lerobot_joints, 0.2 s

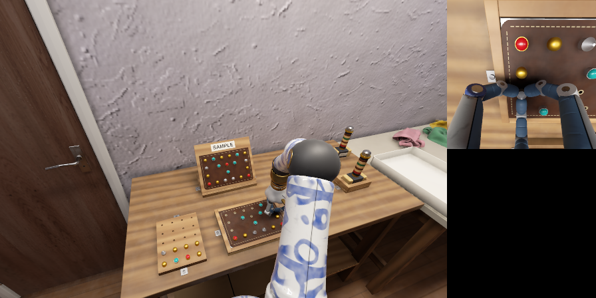R joints 36 40 7 97 -7 44 -85, 481 -253 21, -1 0 -100, 51 86 0, 12, tips 0 -14 132, 12 7 132, -13 7 132. Torso joints 537. Base. Camera 24 123 729, 78 -26 -57, -32 -95 0
{"j1.pos": 36.2, "j2.pos": 40.2, "j3.pos": 7.1, "j4.pos": 96.7, "j5.pos": -6.9, "j6.pos": 44.0, "j7.pos": -84.8, "grip.pos": 9, "thumb_x.pos": 0.0, "thumb_y.pos": -13.7, "thumb_z.pos": 132.1, "index_x.pos": 12.3, "index_y.pos": 6.5, "index_z.pos": 132.2, "middle_x.pos": -12.7, "middle_y.pos": 7.3, "middle_z.pos": 132.1, "t1.pos": 537.3, "forward.pos": 0.0, "left.pos": 0.0, "turn_left.pos": 0.0}

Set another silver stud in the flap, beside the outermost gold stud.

{"j1.pos": 36.2, "j2.pos": 40.1, "j3.pos": 7.1, "j4.pos": 96.6, "j5.pos": -6.9, "j6.pos": 44.2, "j7.pos": -84.8, "grip.pos": 12, "thumb_x.pos": 0.0, "thumb_y.pos": -17.0, "thumb_z.pos": 131.2, "index_x.pos": 14.6, "index_y.pos": 7.7, "index_z.pos": 131.3, "middle_x.pos": -15.0, "middle_y.pos": 8.4, "middle_z.pos": 131.2, "t1.pos": 537.2, "forward.pos": 0.0, "left.pos": 0.1, "turn_left.pos": 0.0}
